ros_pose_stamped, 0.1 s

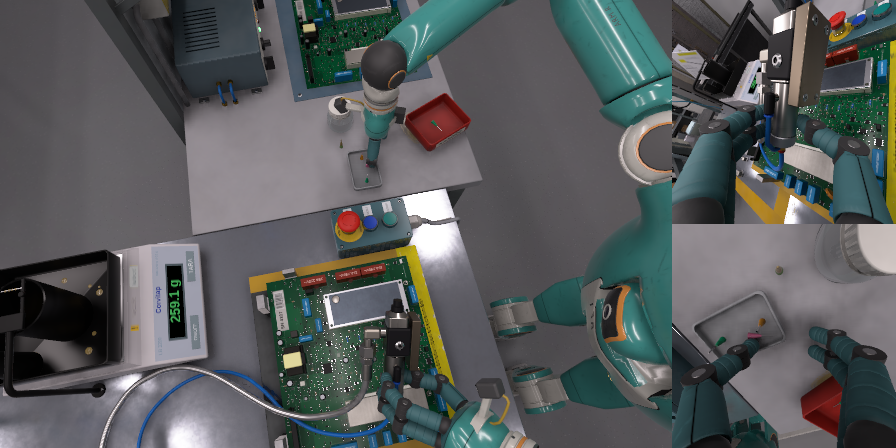R 422 -457 2, -1 0 -100, -39 -92 0, 55, tips 0 -37 145, 12 35 147, -12 35 147. L 506 -11 140, 63 -64 -45, -72 -24 -65, 22, tips 0 20 145, 12 -19 146, -12 -19 146. Camera 571 -29 737, -4 -35 -93, -98 19 -3
right_pose: {position: {x: 0.4224, y: -0.4574, z: 0.0015}, orientation: {x: -0.980, y: 0.198, z: 0.005, w: 0.001}}
right_gripper: {position: 0.0547}
right_thumb: {thumb_x: 0.0000, thumb_y: -0.0366, thumb_z: 0.1451}
right_index: {index_x: 0.0115, index_y: 0.0353, index_z: 0.1467}
right_middle: {middle_x: -0.0115, middle_y: 0.0351, middle_z: 0.1468}
left_pose: {position: {x: 0.5063, y: -0.0106, z: 0.1403}, orientation: {x: -0.589, y: 0.616, z: -0.524, w: 0.008}}
left_gripper: {position: 0.0222}
left_thumb: {thumb_x: 0.0000, thumb_y: 0.0202, thumb_z: 0.1451}
left_index: {index_x: 0.0115, index_y: -0.0189, index_z: 0.1461}
left_middle: {middle_x: -0.0115, middle_y: -0.0194, middle_z: 0.1460}

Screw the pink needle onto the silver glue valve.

right_pose: {position: {x: 0.4239, y: -0.4587, z: 0.0015}, orientation: {x: -0.980, y: 0.198, z: 0.004, w: 0.001}}
right_gripper: {position: 0.0550}
right_index: {index_x: 0.0115, index_y: 0.0355, index_z: 0.1466}
right_middle: {middle_x: -0.0115, middle_y: 0.0353, middle_z: 0.1468}
left_pose: {position: {x: 0.5057, y: -0.0102, z: 0.1417}, orientation: {x: -0.591, y: 0.613, z: -0.525, w: 0.008}}
left_gripper: {position: 0.0076}
left_thumb: {thumb_x: 0.0000, thumb_y: -0.0077, thumb_z: 0.1321}
left_index: {index_x: 0.0115, index_y: 0.0002, index_z: 0.1390}
left_middle: {middle_x: -0.0115, middle_y: 0.0058, middle_z: 0.1349}
